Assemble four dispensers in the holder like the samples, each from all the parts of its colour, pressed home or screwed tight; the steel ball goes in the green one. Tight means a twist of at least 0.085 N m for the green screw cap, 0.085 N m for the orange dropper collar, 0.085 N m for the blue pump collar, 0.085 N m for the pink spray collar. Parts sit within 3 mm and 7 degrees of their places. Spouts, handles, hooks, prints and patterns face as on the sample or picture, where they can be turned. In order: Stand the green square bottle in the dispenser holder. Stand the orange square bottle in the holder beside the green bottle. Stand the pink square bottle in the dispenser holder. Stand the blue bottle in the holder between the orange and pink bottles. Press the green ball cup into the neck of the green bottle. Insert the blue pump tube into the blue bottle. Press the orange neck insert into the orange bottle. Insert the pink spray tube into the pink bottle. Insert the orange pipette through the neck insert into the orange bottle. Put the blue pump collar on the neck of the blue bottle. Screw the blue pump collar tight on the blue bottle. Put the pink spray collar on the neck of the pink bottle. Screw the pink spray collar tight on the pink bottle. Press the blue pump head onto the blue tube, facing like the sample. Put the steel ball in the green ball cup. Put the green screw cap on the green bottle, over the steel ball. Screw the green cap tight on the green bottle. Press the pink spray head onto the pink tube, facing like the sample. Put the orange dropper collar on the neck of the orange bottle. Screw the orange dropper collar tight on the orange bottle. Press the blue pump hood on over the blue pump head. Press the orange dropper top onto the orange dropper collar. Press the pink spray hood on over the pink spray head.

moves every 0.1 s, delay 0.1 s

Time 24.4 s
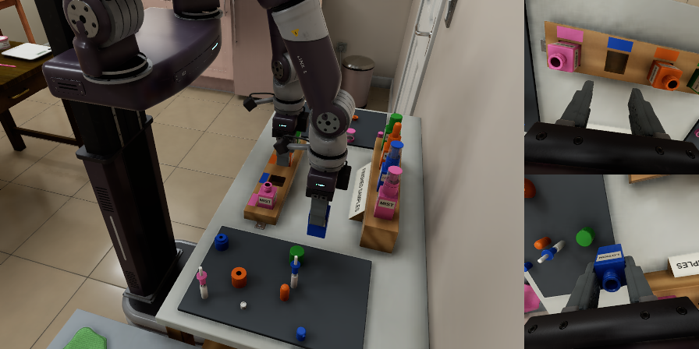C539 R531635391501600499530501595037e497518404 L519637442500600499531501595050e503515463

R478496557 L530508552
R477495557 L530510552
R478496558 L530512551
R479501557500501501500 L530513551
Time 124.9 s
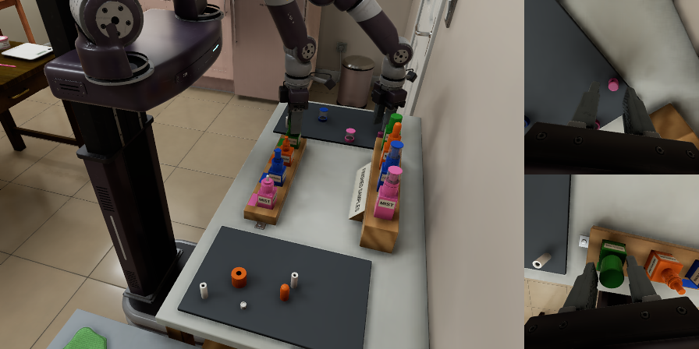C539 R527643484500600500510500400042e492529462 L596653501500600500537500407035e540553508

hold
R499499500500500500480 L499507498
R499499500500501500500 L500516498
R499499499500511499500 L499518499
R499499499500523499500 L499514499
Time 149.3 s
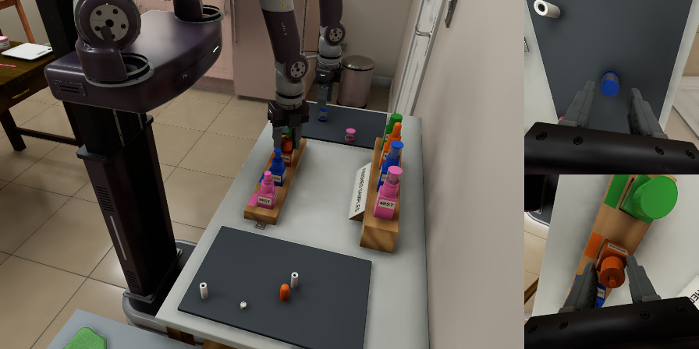C539 R520645463500600500595500530042e493524451 L554648527500600500547500588047e533523525

R499499500500487500500
R499499499500474500500
R499499499500459500500
R498499499501448500500
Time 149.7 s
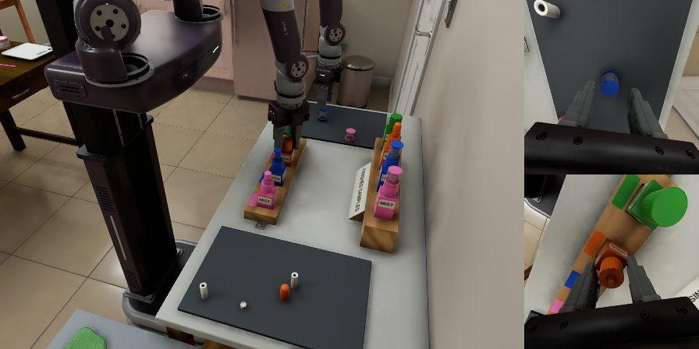C539 R520645463500600500587500549042e493524451 L554648527500600500547500588047e533523525

R498499499501444500500
R499499499500444500500
R499499500500444500500
R499499500500443500500
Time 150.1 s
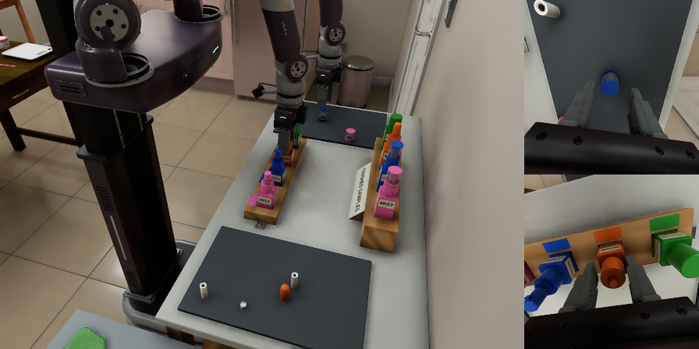C539 R520645463500600500523500597042e493524451 L554648527500600500547500588047e533523525

R499499499500443500500
R499499499500444500500
R499499499500444500500
R498499499500444500500
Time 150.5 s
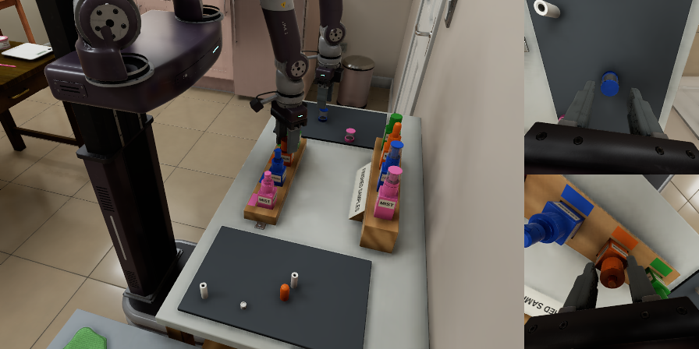C539 R520645463500600500440500580042e493524451 L554648527500600500547500588047e533523525

R498500500500443500500
R499499500500444500500
R499499499500444500500
R499499499501444500500
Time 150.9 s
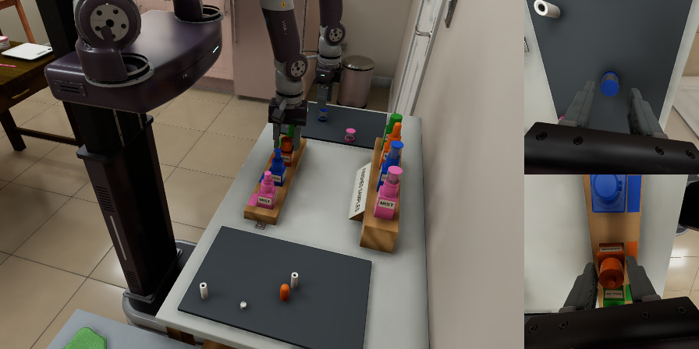C539 R520645463500600499400500506042e493524452 L554648527500600500547500588047e533523525

R499499500501444500500
R499499499500444500500
R499500499500444500500
R499500500500447500500
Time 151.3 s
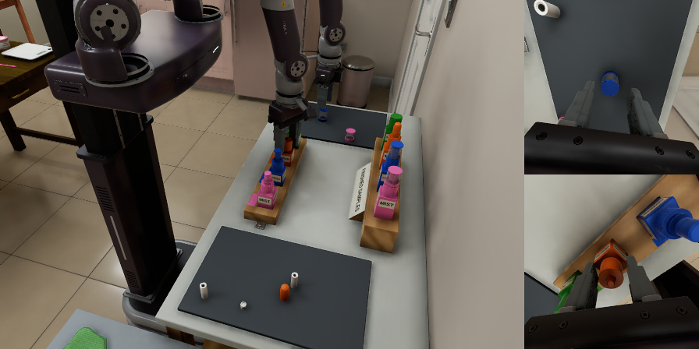C539 R520645463500600500431500427042e494523451 L554648527500600500547500588047e533523525

R499499500500456500500
R499499499501468500500
R499499499501484500500
hold
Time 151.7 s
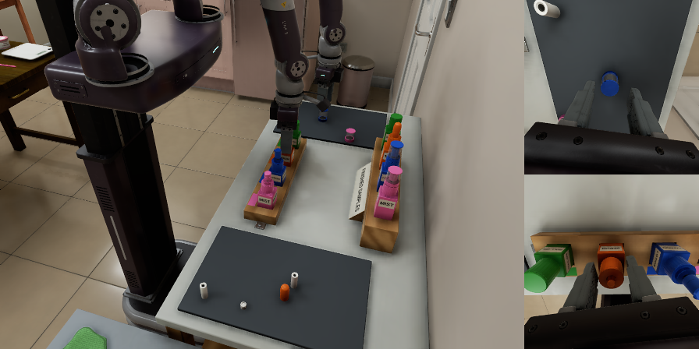C539 R520645463500600500491500400042e494524451 L554648527500600500547500588047e533523525

hold
R499499499500500500480 L499505498
R499499499500502500500 L499512497
R499500499500511499500 L499519498
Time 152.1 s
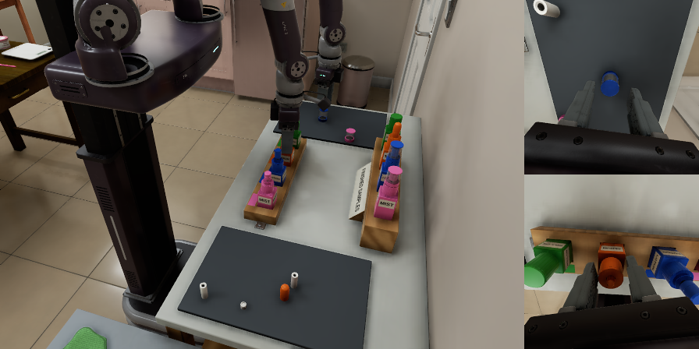C539 R520645463500600500495500400042e494523451 L554649527500600500547500588047e533524525

R499500500500523499500 L499522499
R499500500500538500500 L499518499
R499500499500551500491 L499511499
R499500499500555500500 L499505499
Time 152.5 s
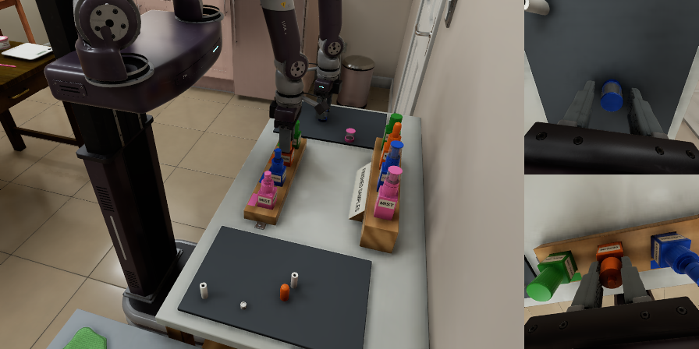C539 R520645463500600500461500408029e494523451 L554658527500600500547500588047e536533525

R499500499499556499500
R499500499499557499500
R499500499500556500500
R499500499500556500500
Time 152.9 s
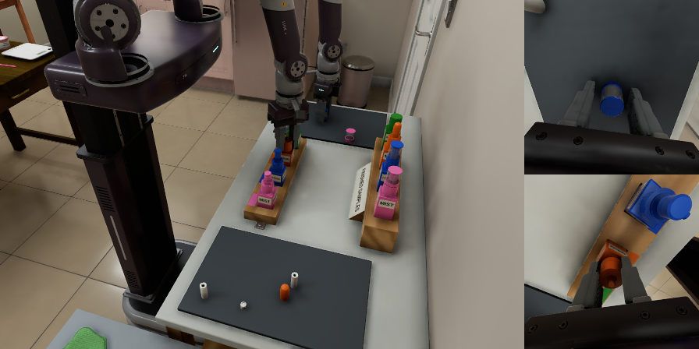C539 R520645463500600500405500470029e494523452 L554659527500600500547500588047e536534525

R499500499499556500500
R499500499499556500500
R499500499499557500500
R499500499499557500500
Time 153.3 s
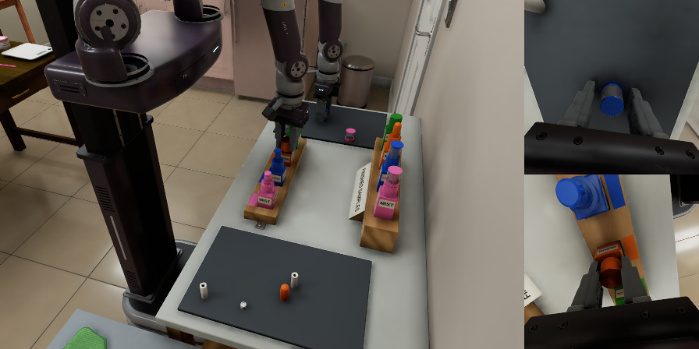C539 R520645463500600500415500553029e494524452 L554659527500600500547500588047e536534525

R499500499499556500500
R499501499500556500500
R498501499500556500500
R498501499499556500500
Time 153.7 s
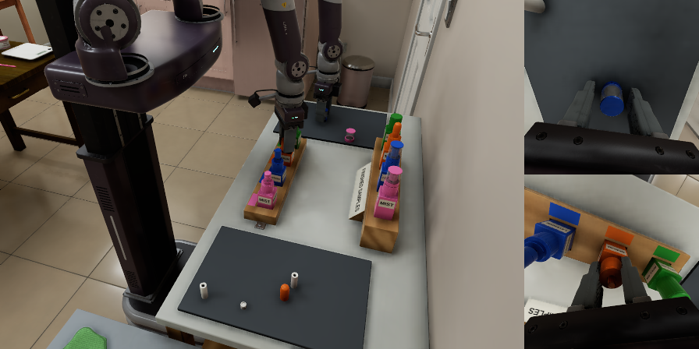C539 R520645463500600500486500599029e494524452 L554659527500600500547500588047e536534525

R499501499499557500500
R498501499500557500500
R498501499500555500500
R499501499500546500500
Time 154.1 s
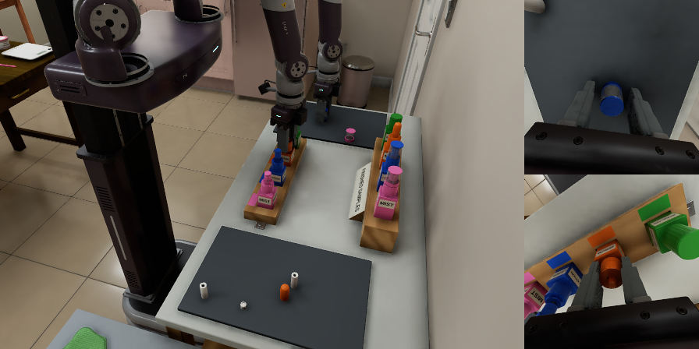C539 R520645463500600500566500575029e494524451 L554659527500600500547500588047e536534525

R499501499500535500500
R499500499500520500500
hold
R499500500
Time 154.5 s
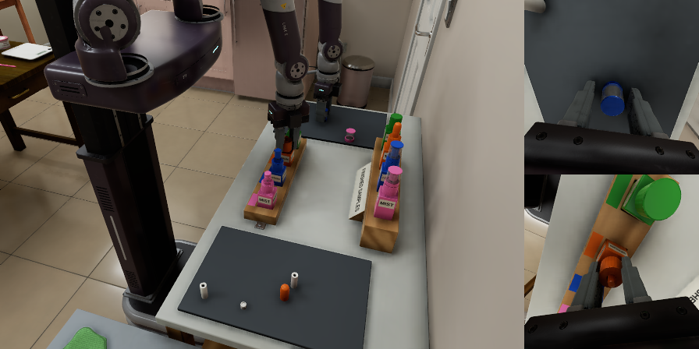C539 R520645463500600501594500533029e494524451 L554659526500600500547500588047e536534525

hold
R499500500500502500513 L499499500500500500471
hold
hold
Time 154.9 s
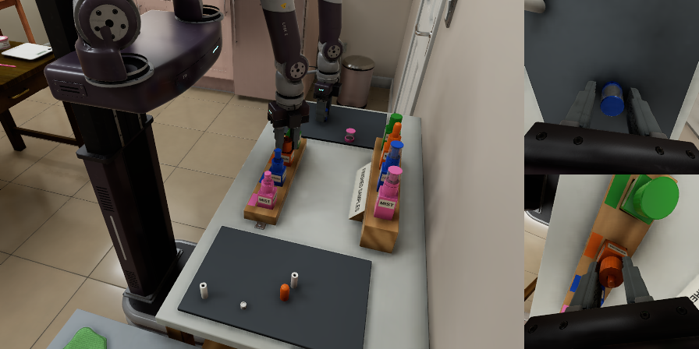C539 R520645463500600501595500531042e494524451 L554659527500600500547500588029e536534525

hold
R499498499
R499492499
R499484499 L499497499
